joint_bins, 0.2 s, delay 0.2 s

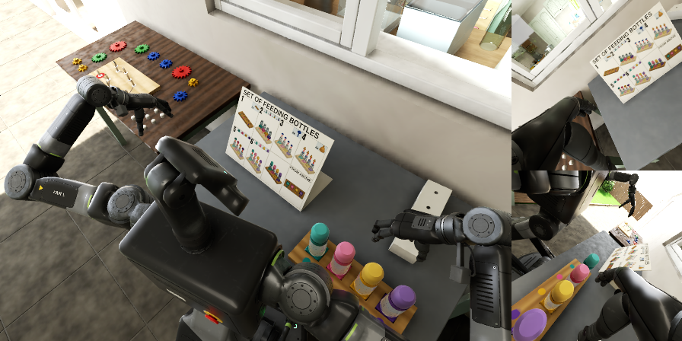R joints 123 104 -98 119 129 -95 -58, 242 -380 254, -1 0 -100, 12 99 0, 91, tips 15 -6 124, 24 100 126, 6 99 125, -10 40 66, -21 39 59. L joints 102 103 -72 118 103 -77 -2, 329 432 294, 0 -1 -100, -94 34 0, 96, tips 15 12 123, 21 -106 124, 4 -106 125, -13 -107 122, -28 -104 102. Torso joints 279. Base. Camera -123 -254 974, 49 33 -81, 45 -89 -10

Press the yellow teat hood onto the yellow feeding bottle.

138 125 128 128 97 140 187 240 128 128 128 128 128 128 128 128 128 128 128 128 128 128 128 128 128 127 128 128 129 128 255 128 128 128 128 128 128 128 128 128 128 128 128 128 128 128 129 128 128 128
